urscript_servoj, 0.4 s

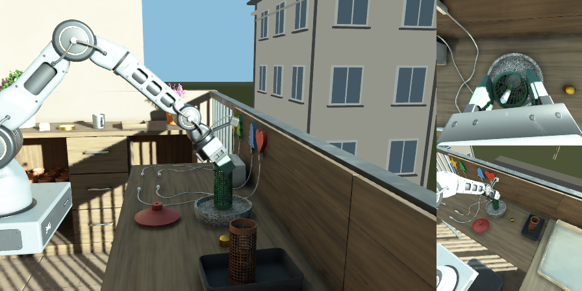R joints -10 33 98 0 11 0, 644 103 163, 60 10 -79, 18 -98 0, 56. Torso joints 482. Camera 474 -942 456, 14 97 -22, 99 -14 1
servoj([-0.1746, 0.5823, 1.7107, -0.0070, 0.1966, 0.0040])
rq_move(104)
set_torso([0.482])

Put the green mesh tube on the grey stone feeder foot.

servoj([-0.1735, 0.5927, 1.7192, -0.0063, 0.1742, 0.0016])
rq_move(130)
